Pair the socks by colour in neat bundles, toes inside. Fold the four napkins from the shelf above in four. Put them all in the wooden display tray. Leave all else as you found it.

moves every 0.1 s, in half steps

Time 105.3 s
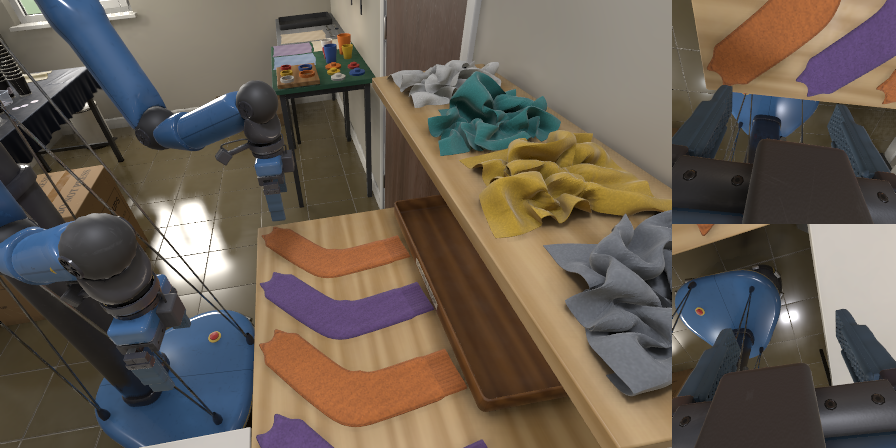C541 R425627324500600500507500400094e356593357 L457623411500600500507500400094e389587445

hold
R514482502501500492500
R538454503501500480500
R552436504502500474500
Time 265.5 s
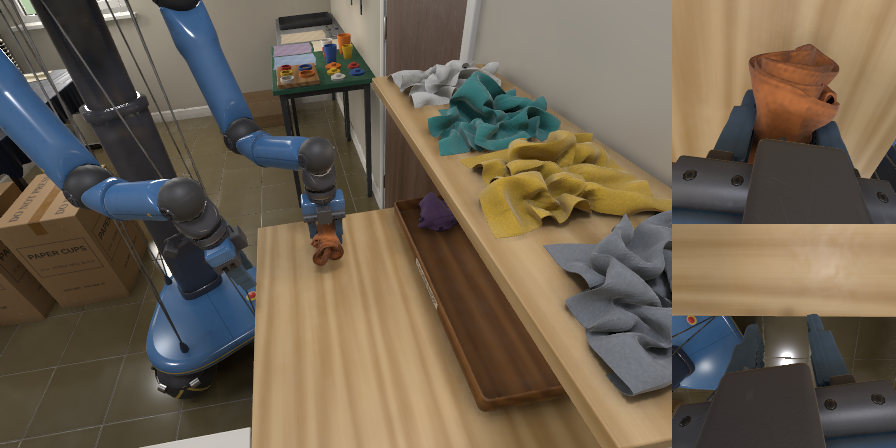C541 R440645378525596509531500405044e357604412 L481653411500600495401499489049e428609471

B502497505
B503496507
B504494509
B505493511
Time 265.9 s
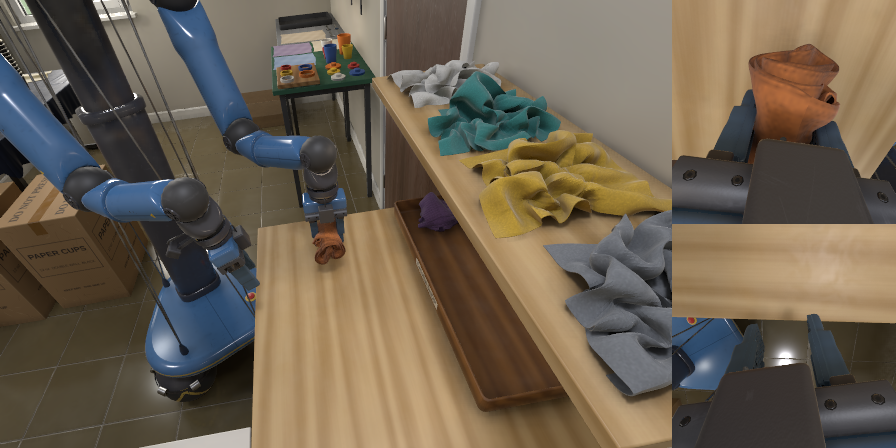C541 R442645378525597509534500406044e358604410 L482653412500600495401499487049e427609471

B505493512
B506493513
B506492513
B506492514
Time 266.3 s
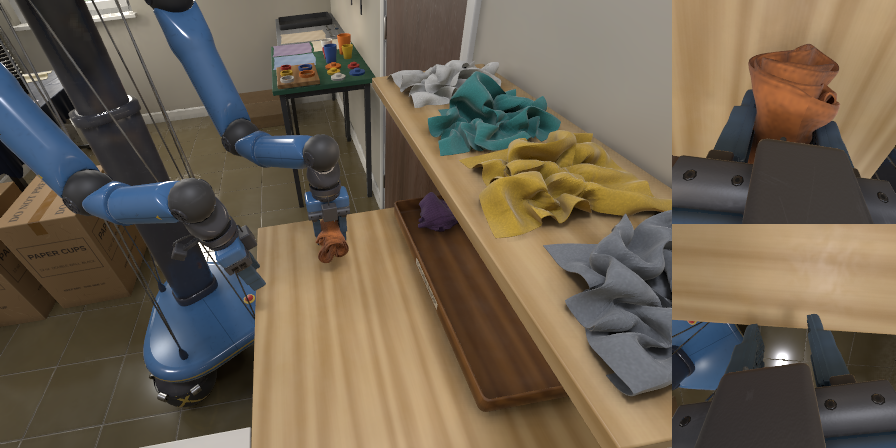C541 R445645378524597510537500407044e360604407 L483653413500600495401499483049e426609470

B506492514
B506492513
B505493512
B505494512
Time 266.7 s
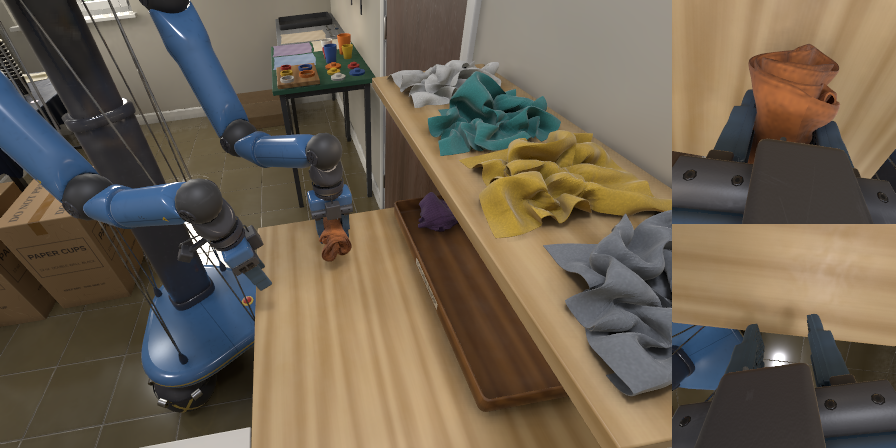C541 R448645378524596511541500409044e362604403 L485653415500600495402499479049e426609469

B504494511
B504495509
B503496507
B502497505
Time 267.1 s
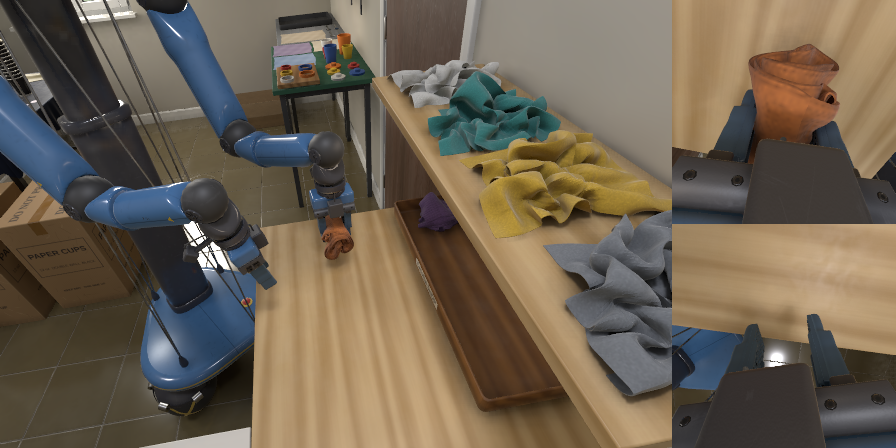C541 R450645378523596512544500410044e363604401 L486653416500600495403499476049e425609469

B501498503
hold
B501499501
B501498503
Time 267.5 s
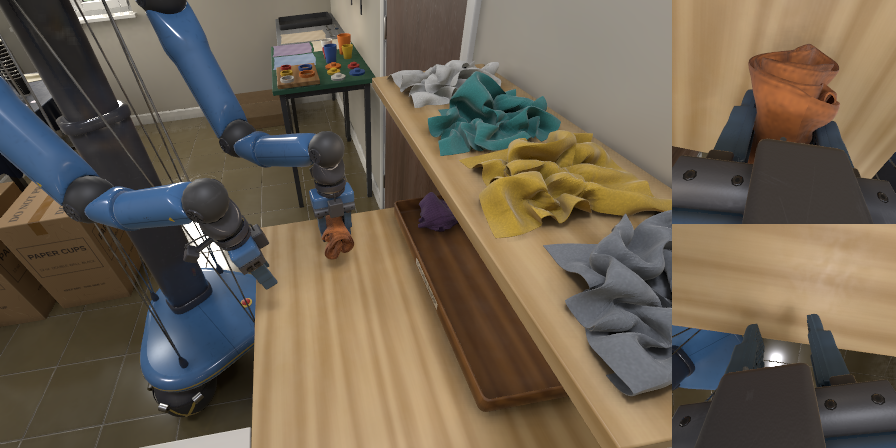C541 R450645378523596512544500410044e363604400 L486653416500600495403499476049e425609469

B502497506
B503496507
B504494509
B505493510
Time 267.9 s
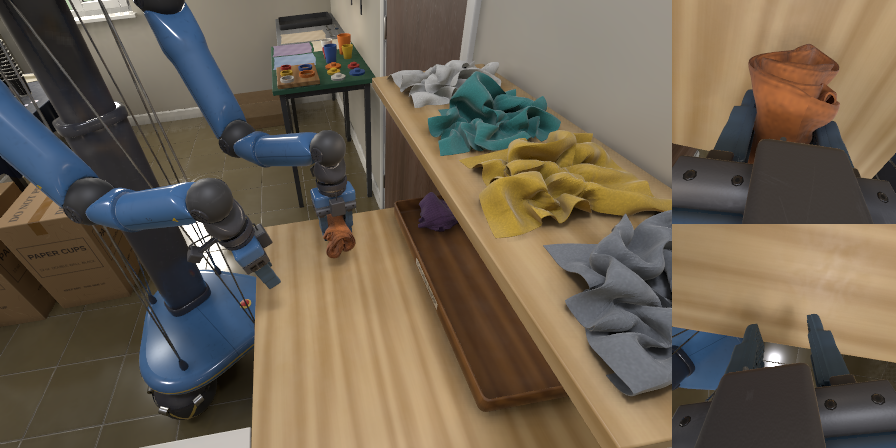C541 R452645378523596512546500411044e364604399 L487653417501600495404499473049e425609469

B506493512
B506493513
B506492514
B506492514
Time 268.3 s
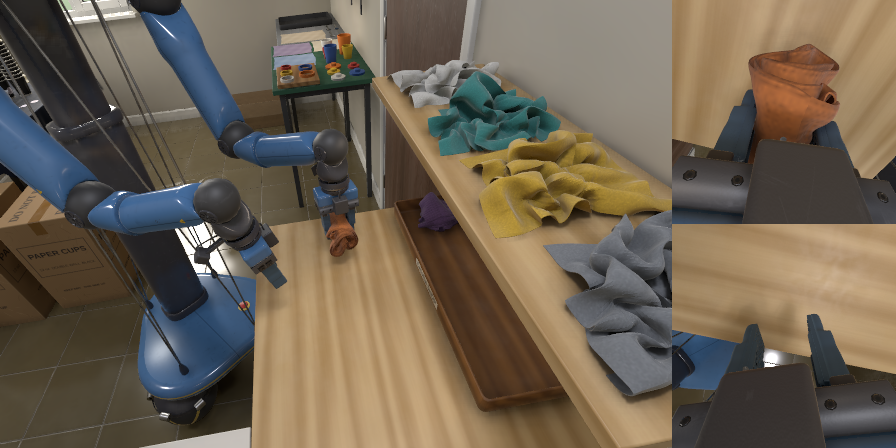C541 R455645379523597513550500413044e367604395 L488653419501600495405499470049e424609468

B506492514
B505492513
B505493512
B505494512
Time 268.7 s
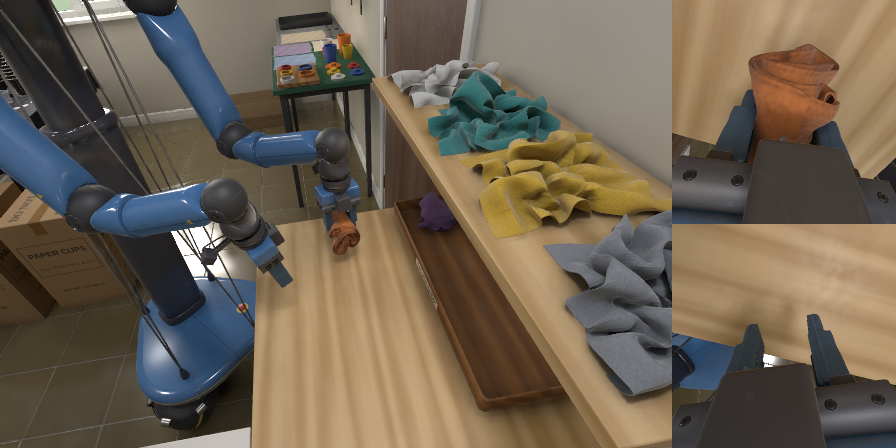C541 R458645379522596514553500415044e369604392 L489653420501600495406499466049e423609467

B505494511
B504494509
B503496507
B502497505
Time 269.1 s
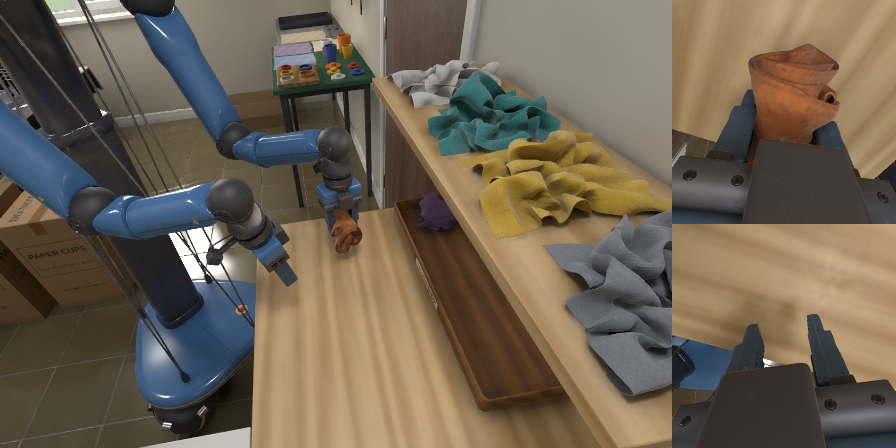C541 R460645379522596515556500417044e371604390 L490653422501600495407499463049e423609466

B501498503
hold
B500500501
B501499503
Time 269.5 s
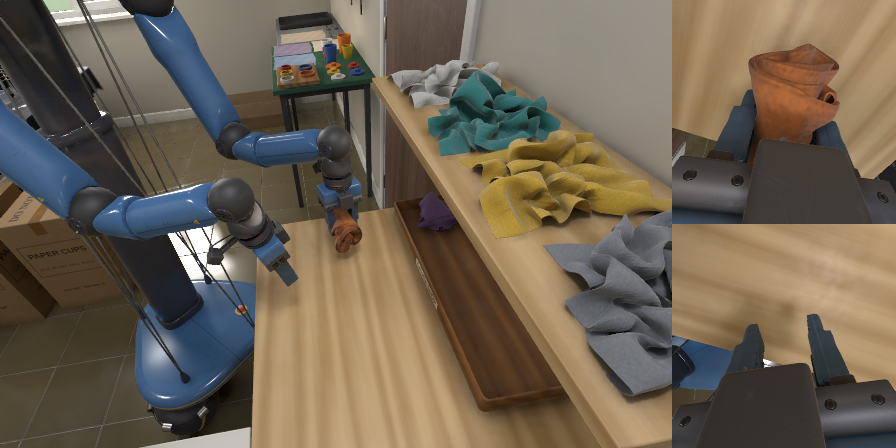C541 R460645380522596515556500417044e371604390 L490653422501600495407499463049e423609466

B502497505
B503496506
B504495508
B505494509
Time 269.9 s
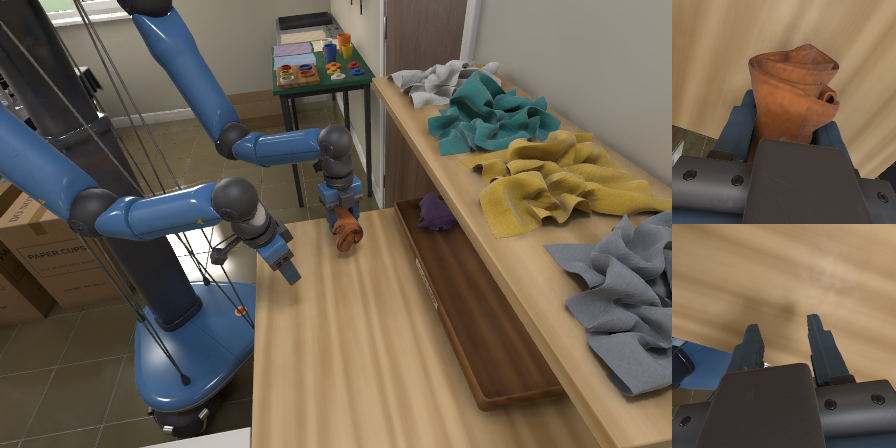C541 R462645380521596515558500418044e372604388 L491653423501600495408499461049e423609466

B505493511
B505493512
B505493513
B506493513
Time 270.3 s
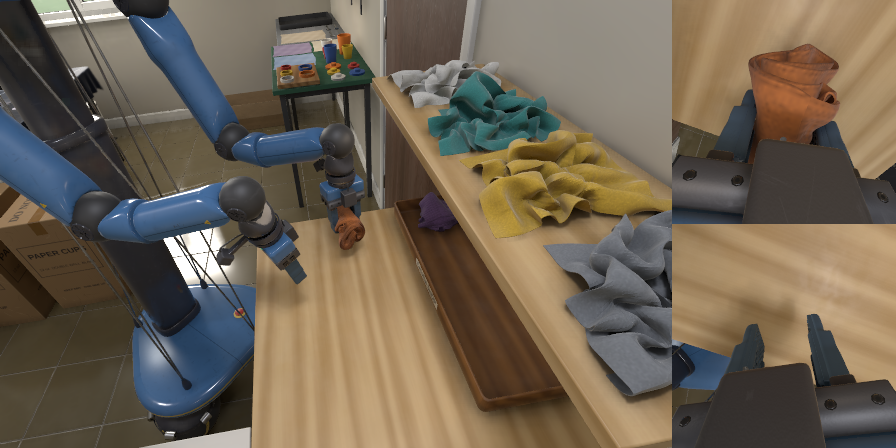C541 R465645381521596516561500421044e375604386 L492653425501600495410499457049e422609465

B506492514
B506492514
B506492514
B506492513
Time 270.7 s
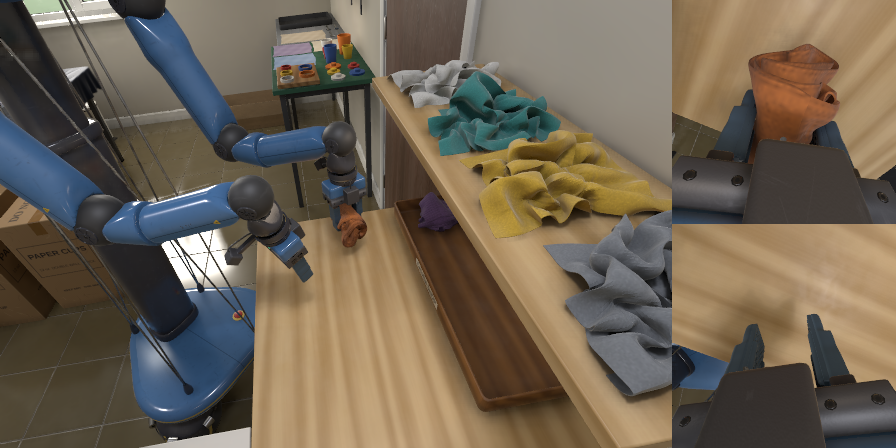C541 R468645382520596517564500423044e378604383 L493653427502600495412499453049e422609464

B505492513
B505493512
B505494511
B504494510
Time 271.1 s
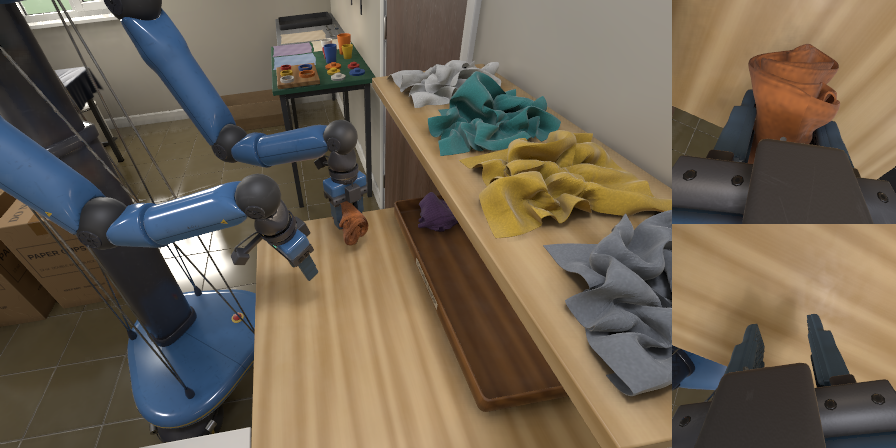C541 R470645382519596518567500425044e381604380 L494653429502600495413499451049e421609463

B504495509
B503496507
B502497505
B501498503
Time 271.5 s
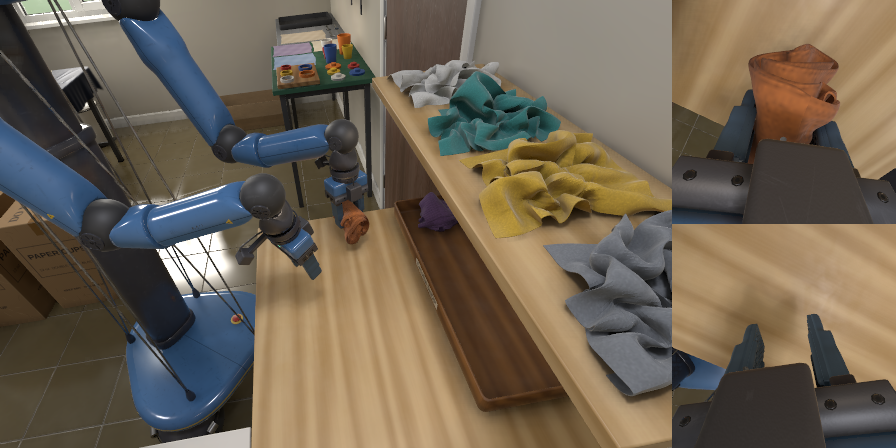C541 R472645383519596518568500427044e382604379 L495653430502600496414499449049e421609462

hold
B501499501
B501499502
B502498504
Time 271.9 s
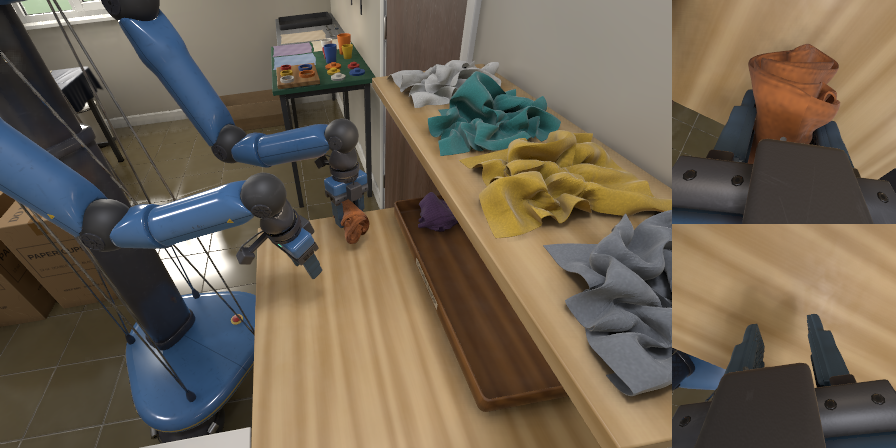C541 R472645383519596518569500427044e383604378 L495653430502600496415499448049e421609462

B502497506
B503495507
B504495508
B504494510
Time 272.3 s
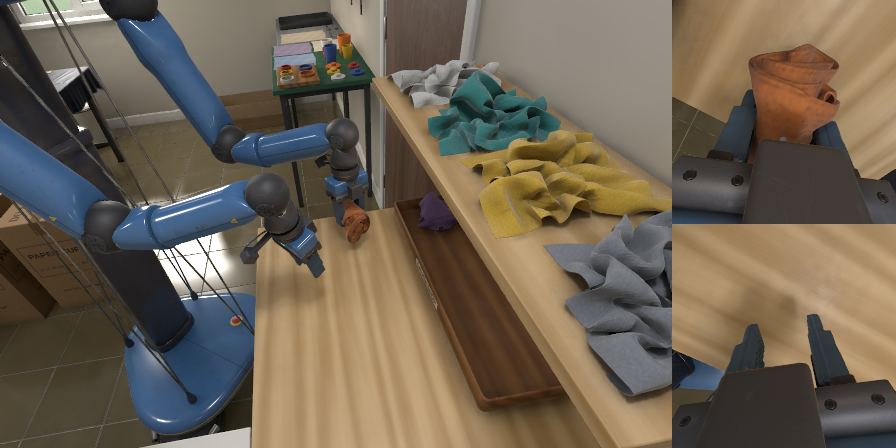C541 R474645384518596519571500429044e384604377 L495653431502600496416499446049e421609461

B505493512
B505493512
B506493513
B506492513
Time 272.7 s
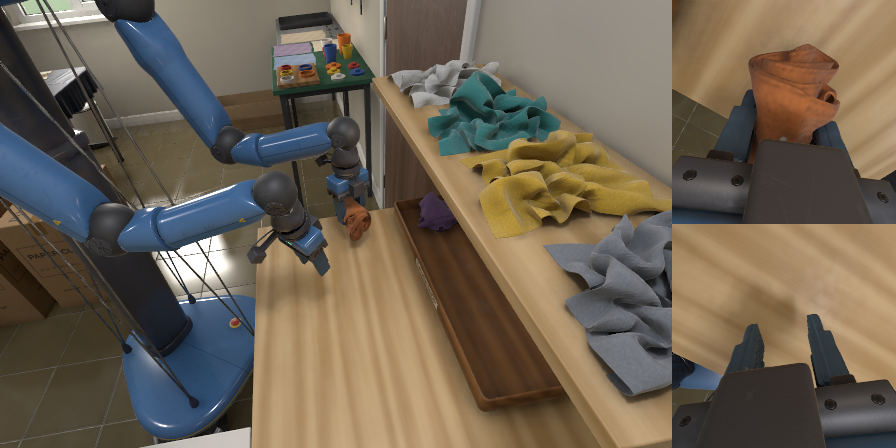C541 R476645385518596519573500432044e387604375 L496653433502600496418499443049e420609461

B506492514
B506492514
B506492514
B506492514
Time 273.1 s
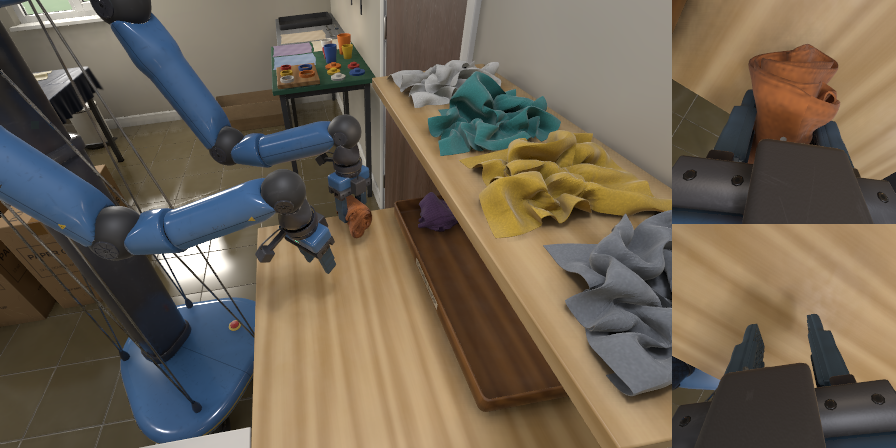C541 R479645386517596520576500435044e390604372 L497653435502600496421499439049e420609459

B505492513
B505492512
B505493512
B505494511
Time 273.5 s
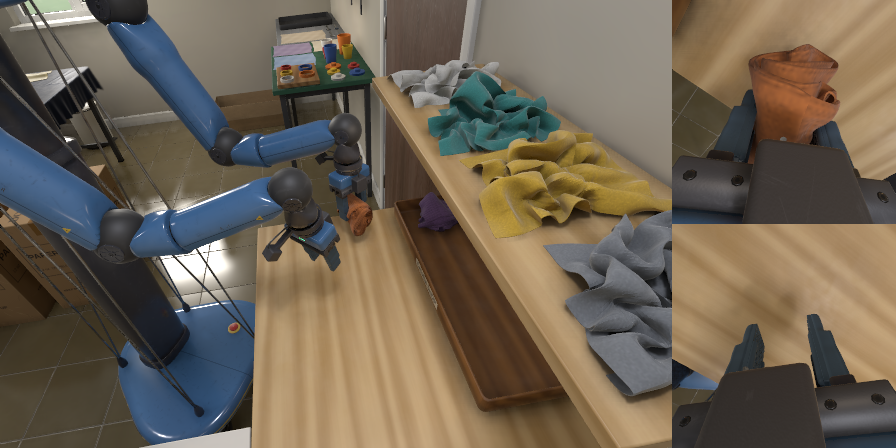C541 R482645388516596521579500438044e393604370 L497653437503600496423499436049e420609458

B504495509
B503496507
B503497506
B502497505
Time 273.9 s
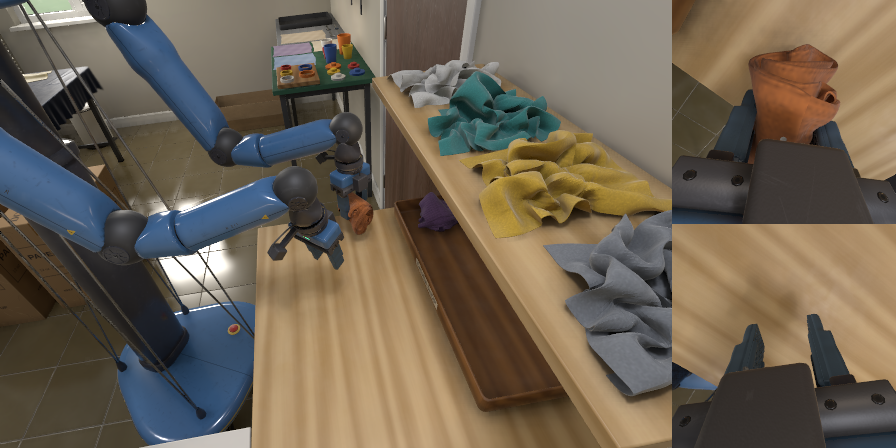C541 R483645388515596521580500440044e396604369 L498653439503600496424499435049e420609458

hold
B500499501
B501499501
B502498503
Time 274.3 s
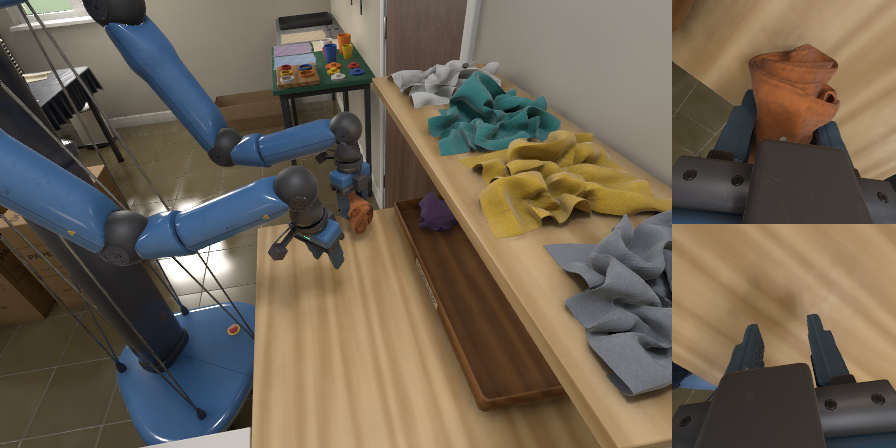C541 R483645389515596521580500440044e396604368 L498653439503600496425499434049e419609458

B502497505
B503496507
B504495509
B505494511
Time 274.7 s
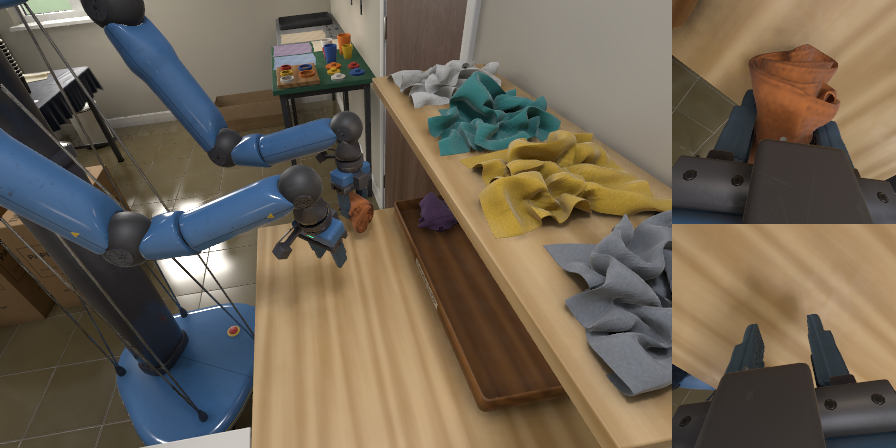C541 R485645389515596522581500442044e398604368 L498653440503600496426499433049e419609457

B505493512
B505493512
B505492513
B506492514
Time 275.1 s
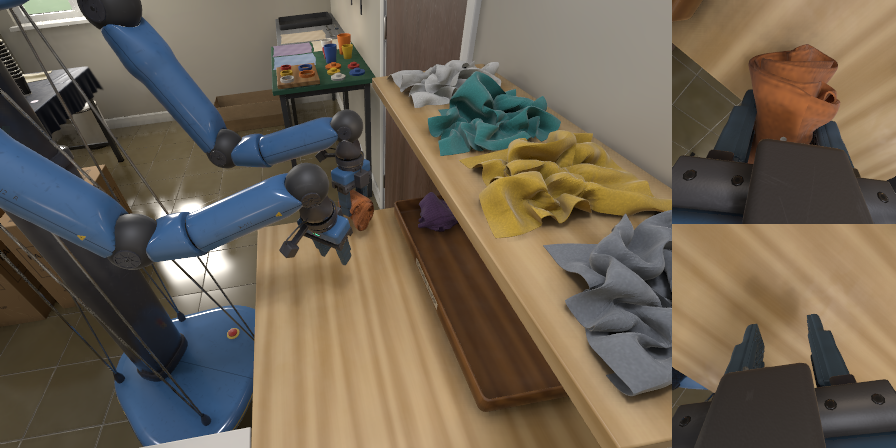C541 R487645391514596522584500446044e401604366 L498653442503600496429499430049e419609456

B506492514
B506492513
B506492513
B505493512
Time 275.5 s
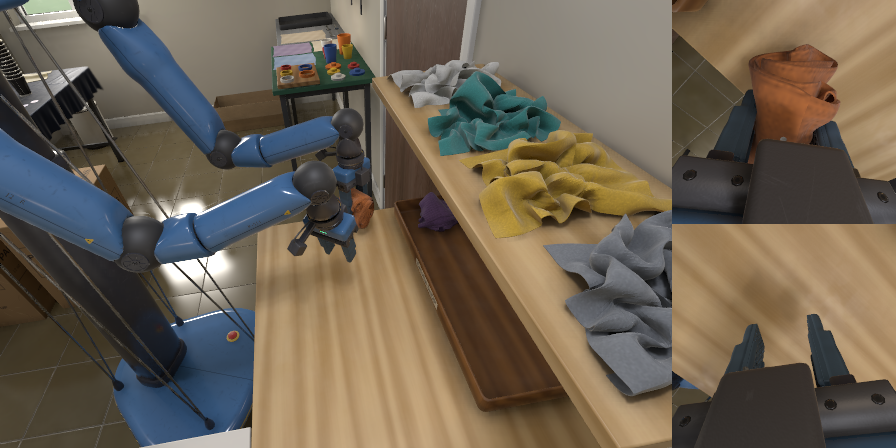C541 R490645393513596523586500449044e405604364 L499653444503600496432499427049e419609455

B505494511
B504495510
B503495509
B502496506
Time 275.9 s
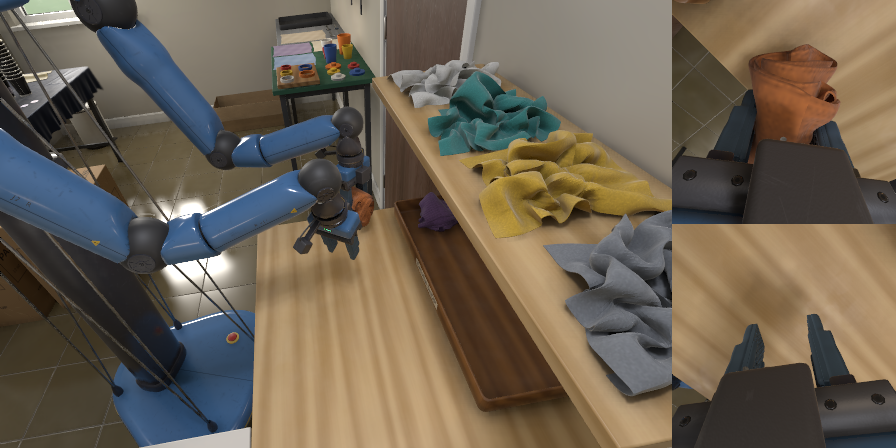C541 R491645394512597523588500452044e407604363 L499653446503600496434499425049e419609454

B502497504
hold
B501500501
B501499502
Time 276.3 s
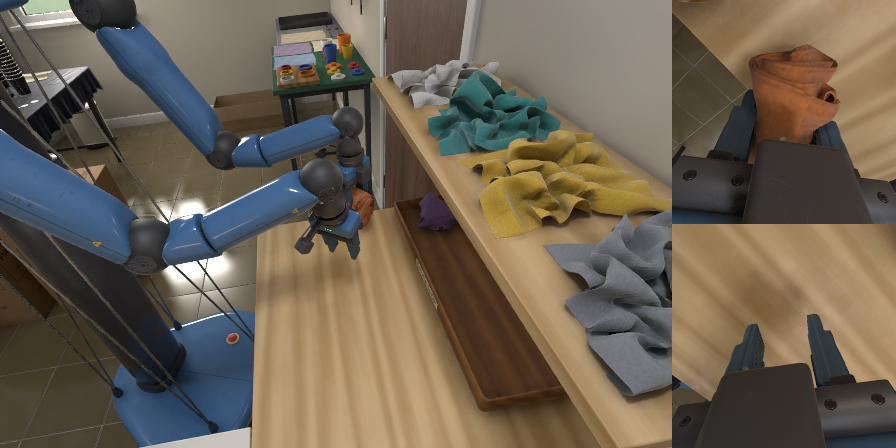C541 R492645395512596523588500452044e408604362 L499653446503600496435499424049e419609454

B502498504
B502497506
B503496507
B504494508
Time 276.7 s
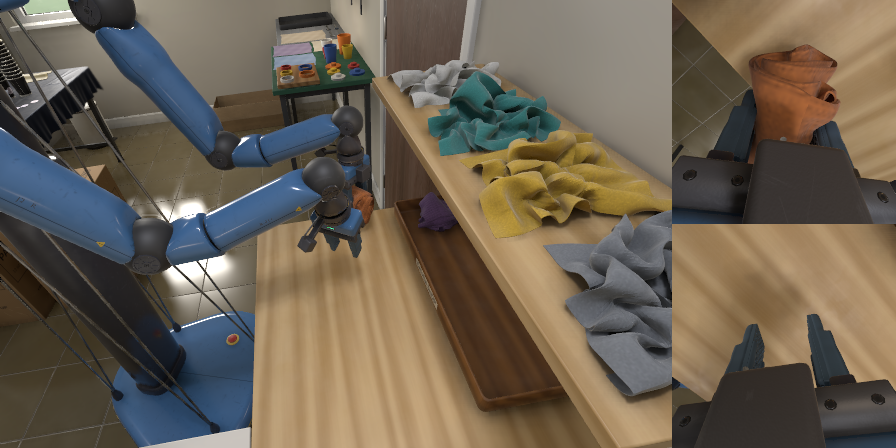C541 R493645396512596523589500454044e410604362 L499653447503600496436499423049e419609454

B505494510
B505493512
B505493512
B505492513
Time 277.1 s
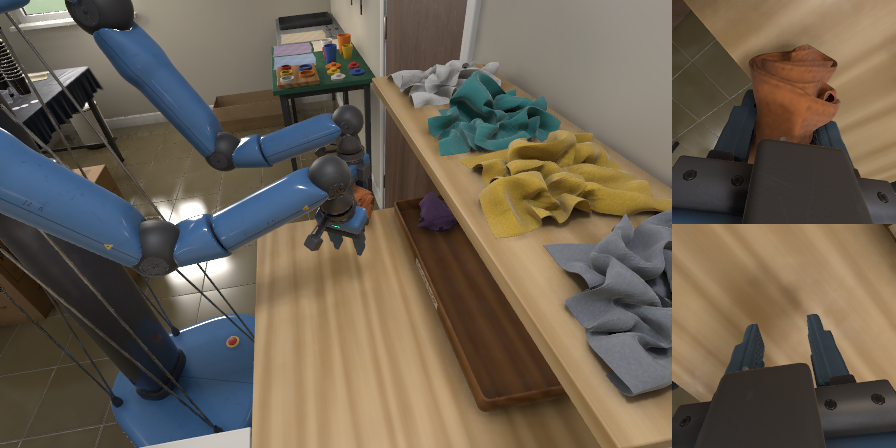C541 R495645397511596524590500457044e413604361 L499653449503600496439499421049e419609453

B506492514
B506492514
B506492514
B506492514
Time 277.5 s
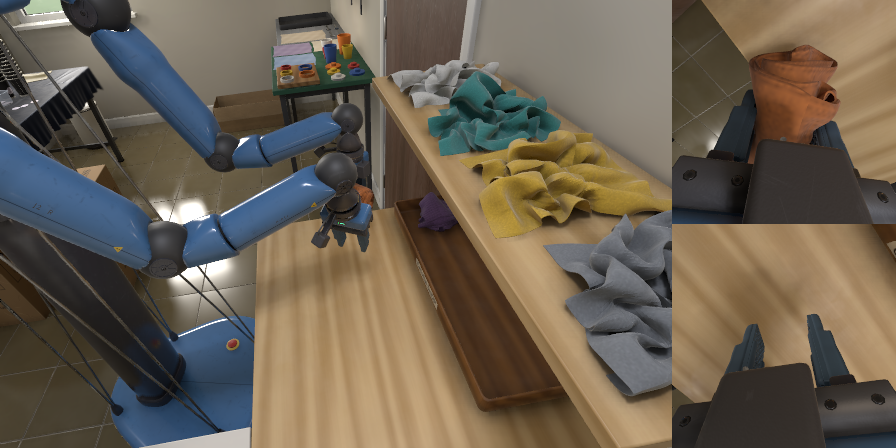C541 R497645399510596524592500461044e417604359 L499653452504600497443499418049e419609452

B506492513
B505493512
B505494511
B505494510
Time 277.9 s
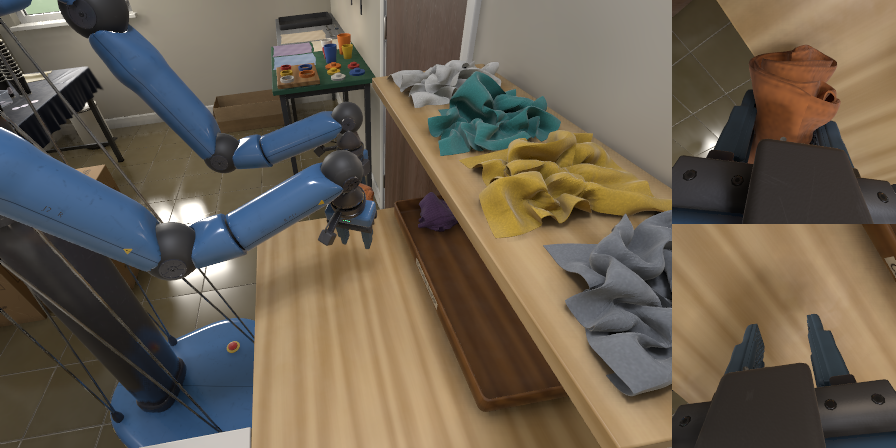C541 R499645401509596525594500465044e420604358 L499653454504600497446499416049e419609451

B504495509
B503496508
B502497506
B501498503
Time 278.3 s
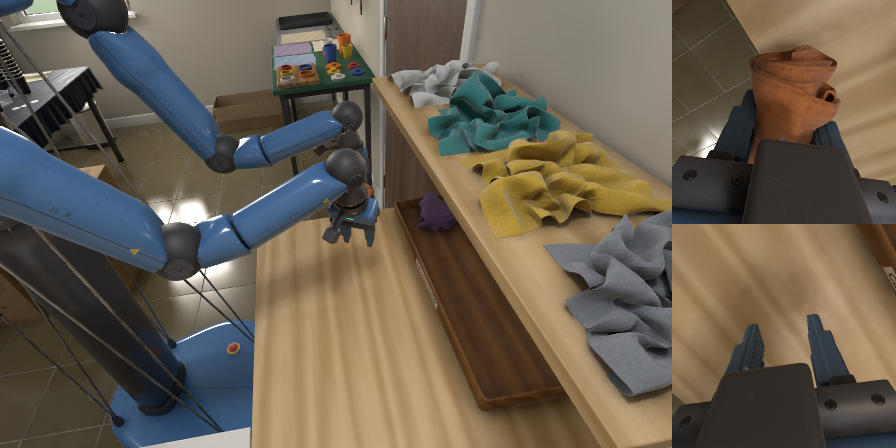C541 R500645403508596525594500467044e423604358 L499653455504600497447499415049e419609450

B501499501
B501499501
B501498503
B501497504
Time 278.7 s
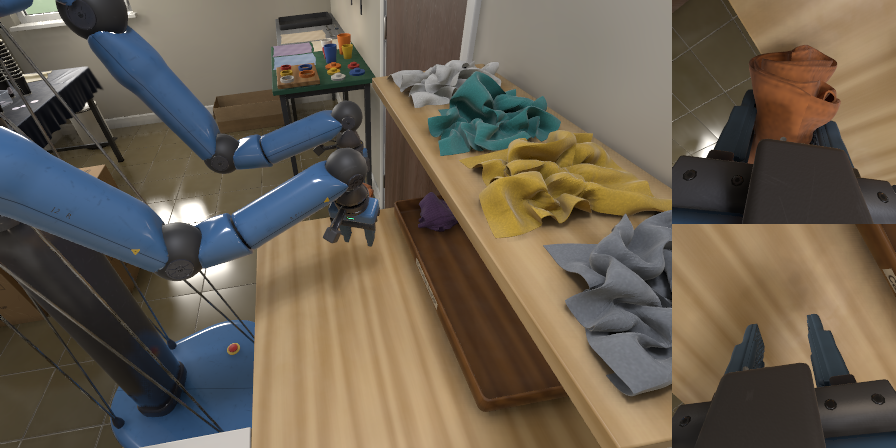C541 R501645403508596525594500467044e423604358 L499653455504600497448499415049e419609450

B502497506
B504496508
B505494510
B505493511
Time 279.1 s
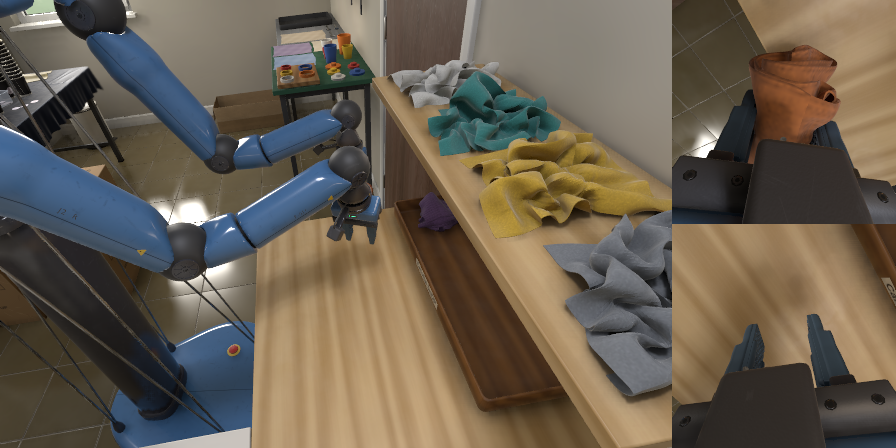C541 R502645405508597525595500470044e426604357 L499653457504600497450499413049e419609449

B505493512
B506492513
B506492514
B506492514
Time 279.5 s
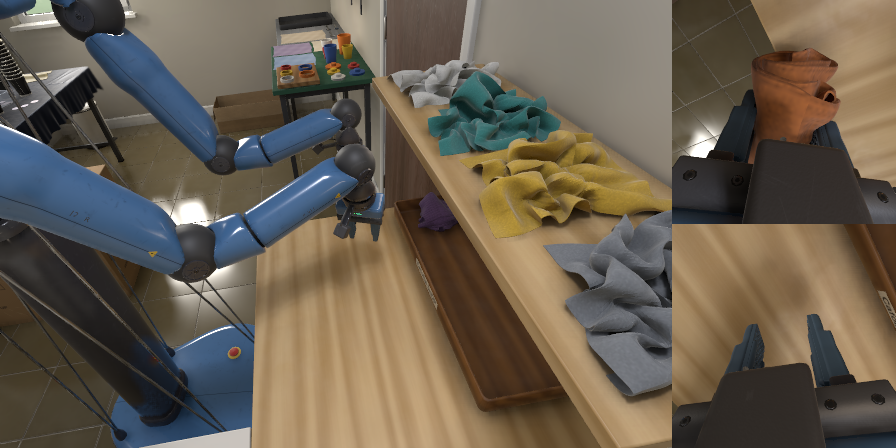C541 R504645407507596525596500474044e429604356 L499653459504600497454499411049e419609448

B506492514
B505492513
B505493512
B505494511
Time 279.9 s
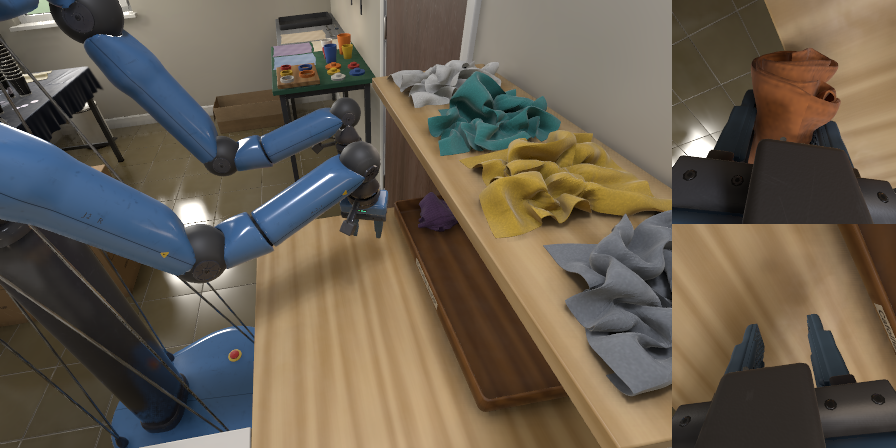C541 R505645409506596526597500477044e433604356 L499653461504600497457499410049e419609447

B505494510
B503495509
B502496507
B502498504
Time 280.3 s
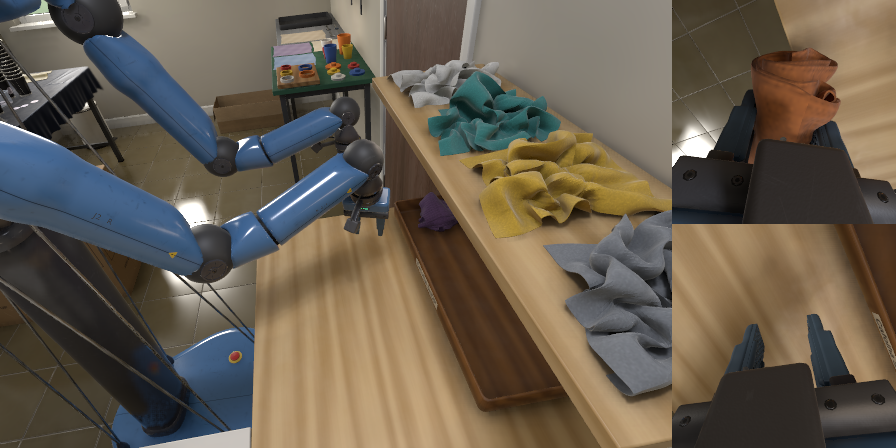C541 R507645411505596526598500480044e436604356 L498653462504600497460499409049e419609446

B502499502
B501499502
B501497504
B502497505
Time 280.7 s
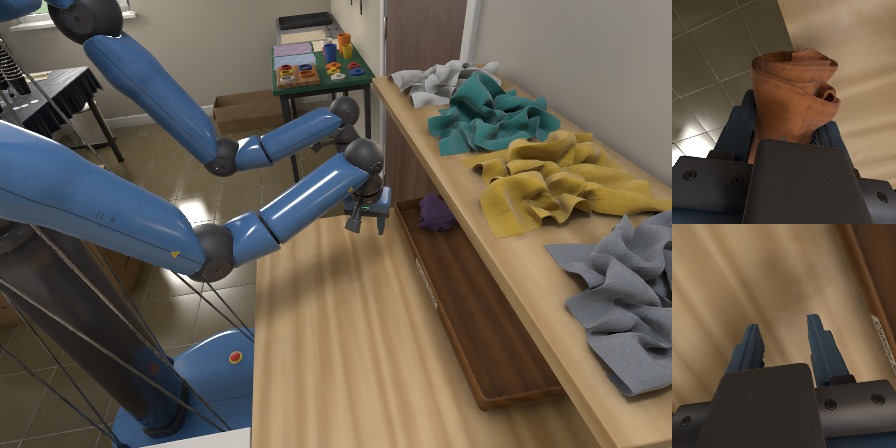C541 R507645412505597526598500481044e437604355 L498653463504600497461499408049e419609446

hold
hold
hold
hold
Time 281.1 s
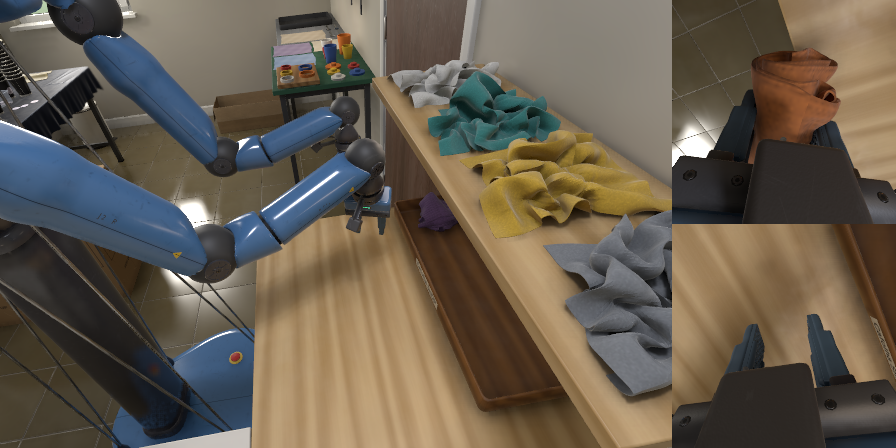C541 R507645412505596526598500481044e437604355 L498653463504600497461499408049e420609446

hold
hold
hold
hold
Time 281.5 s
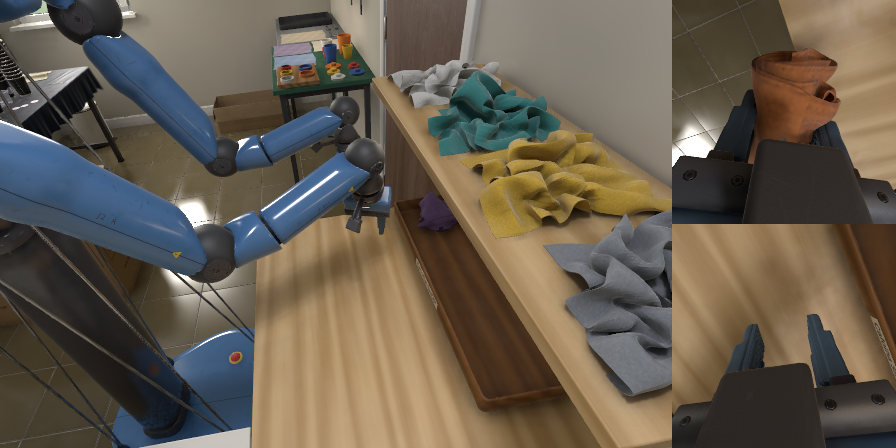C541 R507645412505596526598500481044e437604355 L498653463504600497461499408049e419609446

hold
hold
hold
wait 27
R487492476502512498500 L503494482503510492500
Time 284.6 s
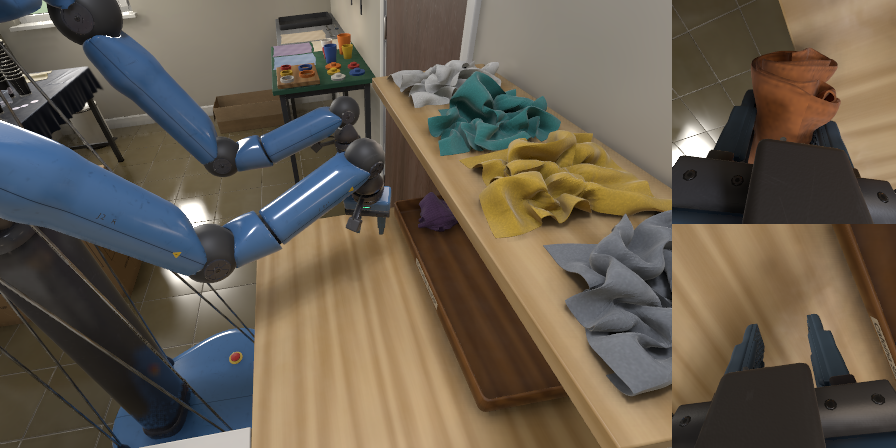C541 R507645411505596526598500480044e437604355 L498653463505600498460500408049e420609446

R473484450503526496500 L505490464506520485500
R466480439503530496500 L504488456507524483500
R468480441502528498503 L504486456507524483500
R470482441502528498500 L504486456507524483500
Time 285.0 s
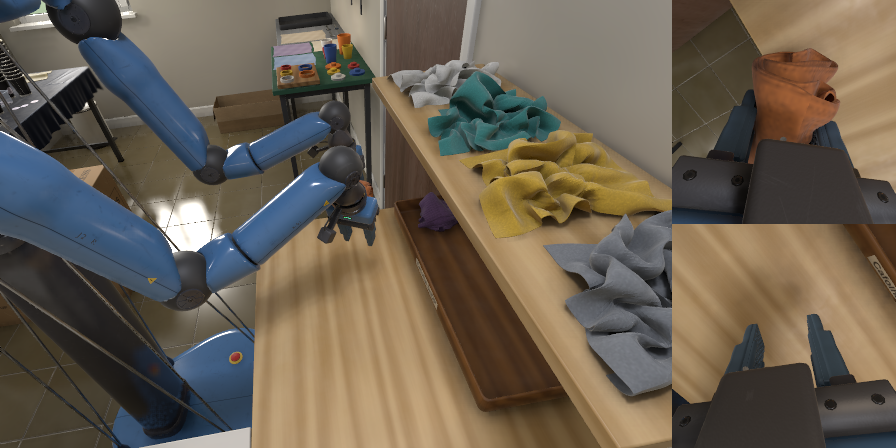C541 R500640398513596526591499459045e427610348 L500650453518598501445511417049e414612442

R472484443503530496500 L506488458506524485497
R470484443502530498500 L508490461506524485496
R470482443502528498500 L506488458507524483509
R470482441503528496500 L504486456507524483500
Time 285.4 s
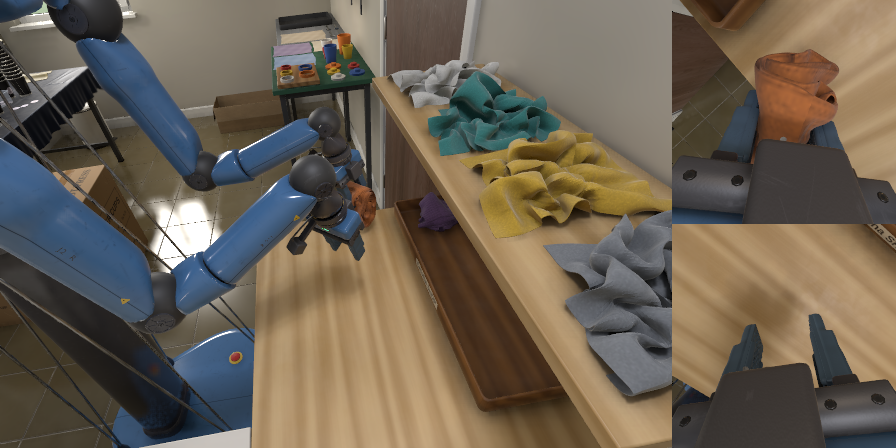C541 R494637387520595525581498441047e417615340 L501648445529596502434521428045e408614439

R470484441503528496500 L504488456507524483500
R470482441502528498500 L506488456507524483500
R470482441502528498500 L506486456507524483497
R470484441503530496500 L506488456505524482500
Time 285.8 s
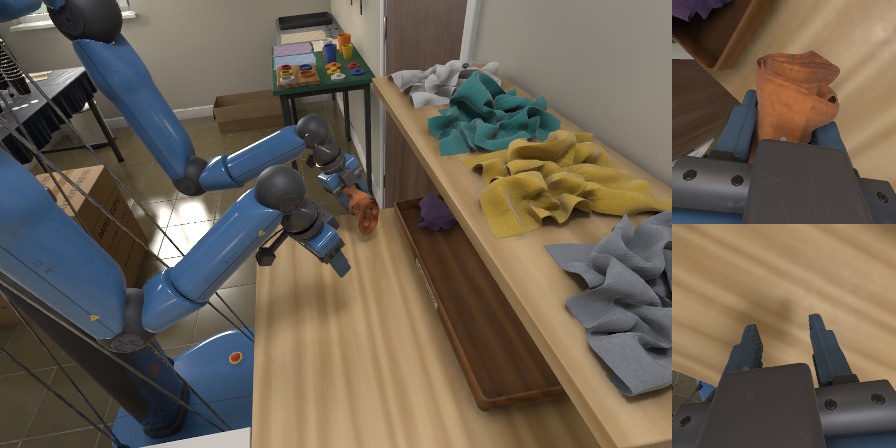C541 R487633372529593521564498423047e406617334 L502645434543590500424535445048e402616437

R470484443503530496500 L506488458505522482500
R470482443502528498500 L504486456507522483500
R470482441502528498503 L504486456506524485500
R470482441503528496500 L506486456506524485500
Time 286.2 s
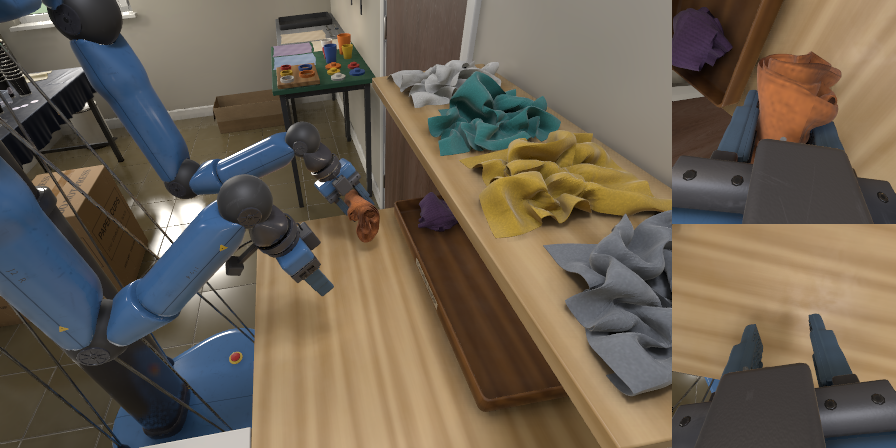C541 R480629359535592516545499411047e396618330 L504642424553585495421547461045e397617436

R468482441501530496500 L506486456507524483500
R468482441500530498500 L504486456507524483500
R470482441502528498500 L504486456507524483497
R470482441503528496500 L505486454507524483496
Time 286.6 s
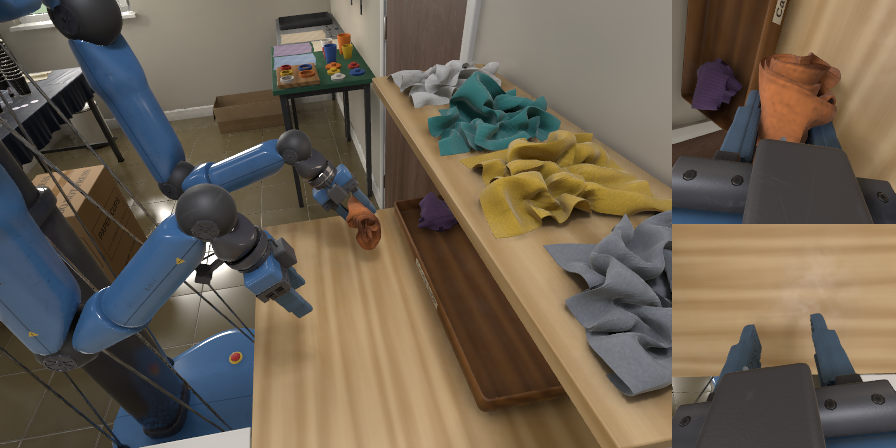C541 R473625345540591509524499403050e386617328 L505639414562577489422559478041e393617435

R478488454502522498500 L504488458504522484500
R491496478500510500500 L502492474503514490503
R499500496
hold
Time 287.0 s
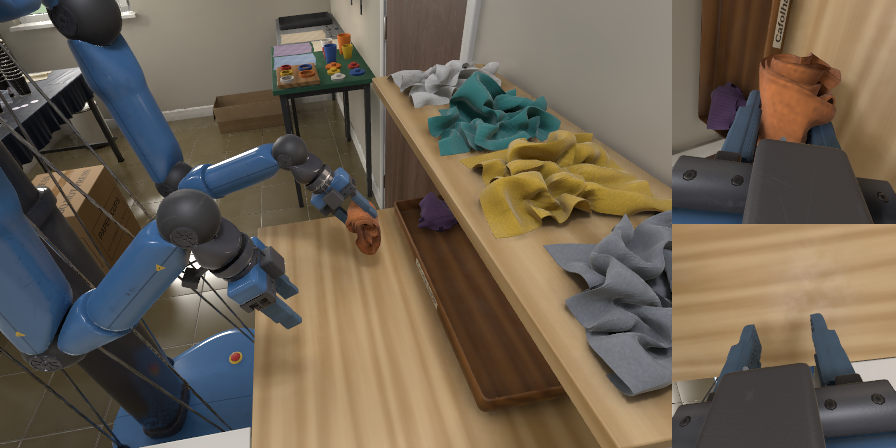C541 R471624341541591507517500401050e382617328 L505638410566574485425564486041e392617435

hold
hold
hold
hold
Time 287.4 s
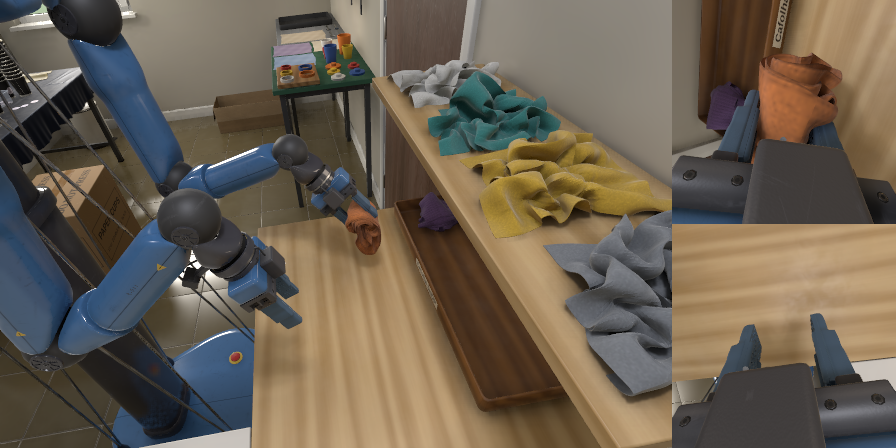C541 R471624341541591507517500401050e382617328 L505638410566574485425564486044e392617435

hold
hold
B505500501
B514500503
B523500504
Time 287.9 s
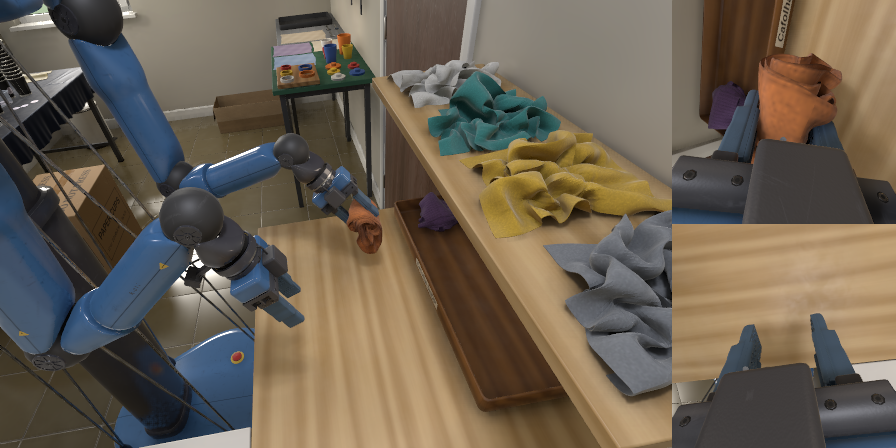C541 R472623341542591507517500402050e385617329 L507637411566574485425565486044e394617435

B526500505
B523500504
B514500503
hold
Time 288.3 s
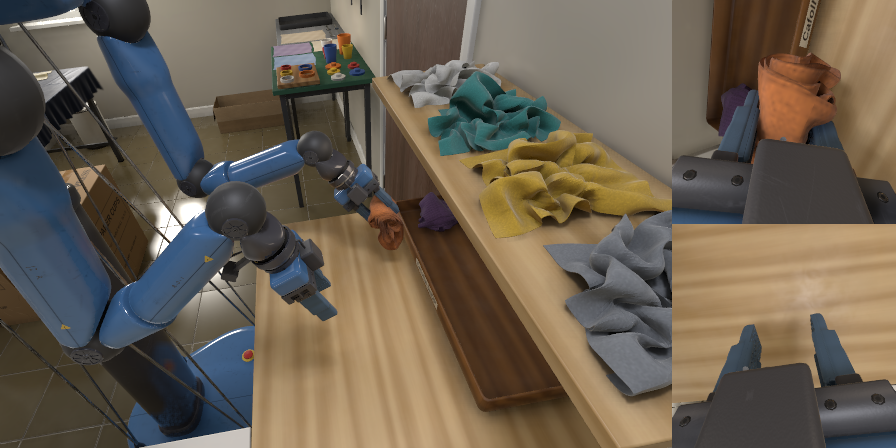C541 R485624344540591507518500402050e395617330 L518639414565574486424564485044e403617437

hold
hold
hold
hold
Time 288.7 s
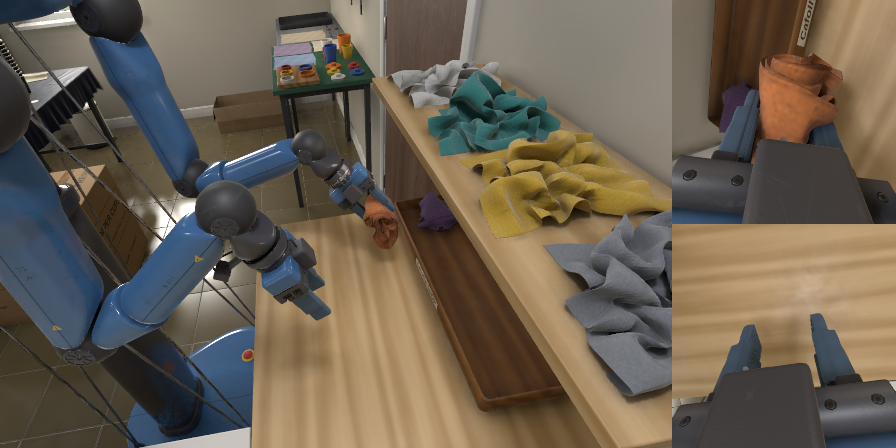C541 R482623344541591507518500402050e394617330 L515637413566574486425565485044e402617437

hold
hold
hold
hold
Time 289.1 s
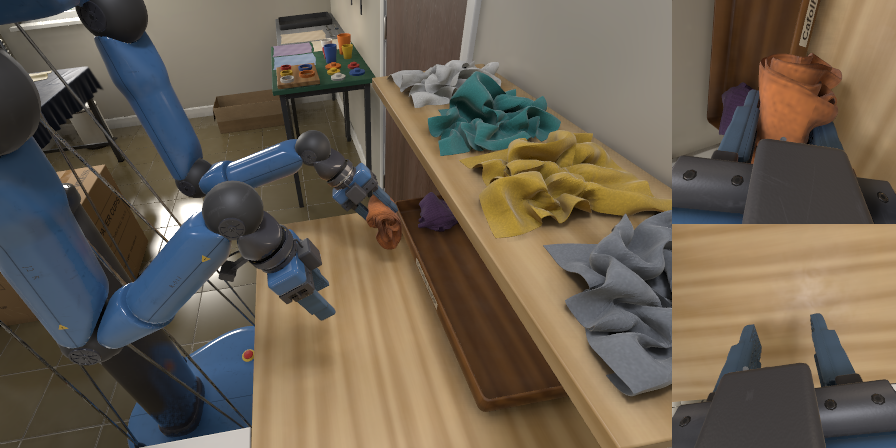C541 R484624344541591507518500402050e395617330 L517638414566574486425564485044e403617437

hold
hold
hold
L536502499502500500500
